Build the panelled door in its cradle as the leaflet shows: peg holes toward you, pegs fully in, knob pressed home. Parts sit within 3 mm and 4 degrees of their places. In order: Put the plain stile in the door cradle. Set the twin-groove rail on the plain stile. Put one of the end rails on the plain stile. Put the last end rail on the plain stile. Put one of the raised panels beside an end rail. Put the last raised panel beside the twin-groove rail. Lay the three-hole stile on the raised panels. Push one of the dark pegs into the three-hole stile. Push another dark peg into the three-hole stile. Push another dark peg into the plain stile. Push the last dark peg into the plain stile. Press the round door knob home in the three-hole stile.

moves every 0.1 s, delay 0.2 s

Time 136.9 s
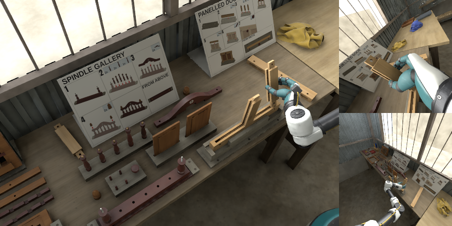C555 R597712438447541574581501558033t515522624i523570626m506570625r490543556l478542550e677684404

R503498496505500504500
R504498494506500504500
R504497494506500504500
R504498493507500504500
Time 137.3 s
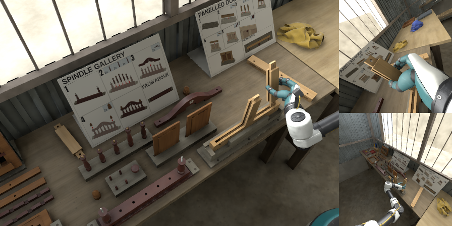C555 R598712437445533577581501558033t515522624i523570626m506570625r490543556l478542550e678687402

R504498494507500504500
R504499494506500504500
R504499494506500505500
R504499494506500505500
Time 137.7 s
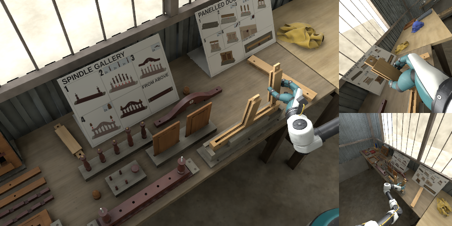C555 R599711435444523579581500558033t515522624i523570626m506570625r490543556l478542550e680690399

R504499494506500504500
R504499495505500503500
R504500495504500503500
R503499496504500503500
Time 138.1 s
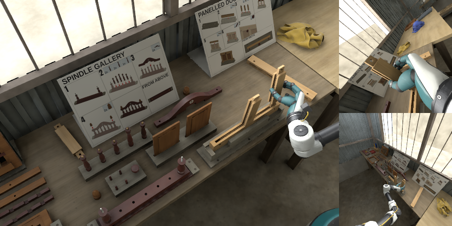C555 R601711433443514581581500558033t515522624i523570626m506570625r490543556l478542550e681692396

R503499496504500503500
R504500496504500503500
R504500496504500502500
R504499496504500502500
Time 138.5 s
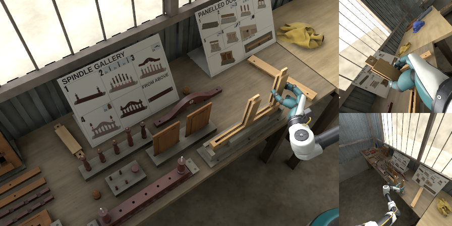C555 R602712432442507581581501558033t515522624i523570626m506570625r490543556l478542550e682694394

R504499496504500502500
R504500497503500502500
R503501498502500502500
R501502498
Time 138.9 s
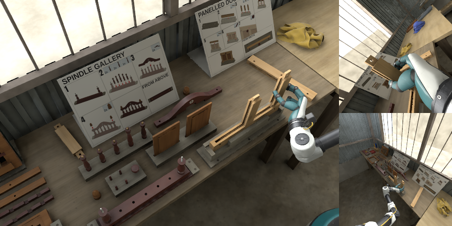C555 R603712430442501581581500558033t515522624i523570626m506570625r490543556l478542550e683695393

R500504498
R499504498
R500505499
R500504499
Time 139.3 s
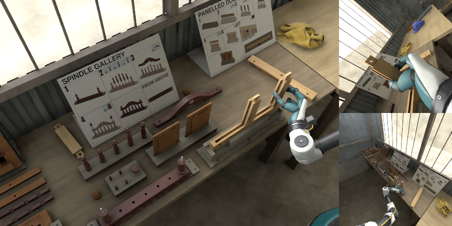C555 R603714430442500582582500558033t515522624i523570626m506571625r490543556l478542550e682696391

R500504499
R500504498
R500505498
hold
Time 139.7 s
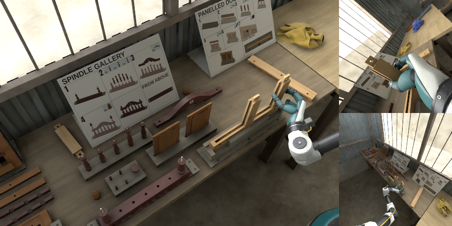C555 R603716430442500581581500558033t514522624i523570626m506571626r490543556l478542550e682697390

R500500499
hold
R501499499
hold
Rt502515497i499490498m500491497
Rt500504499i500497499m500497499
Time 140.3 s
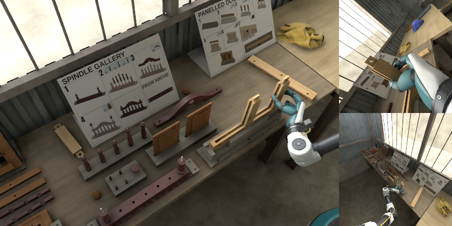C555 R603717430442500581581500558033t515522624i524570626m506571626r490543556l478542550e682697389

Rt500499500i500501500m500501500
Rt500497500i500504500m500504500
Rt500495500i500507500m500506500
Rt500482500i500519499m500519499r500500503l500499501
Rt500485500i500515499m500515499r500499504l501498505
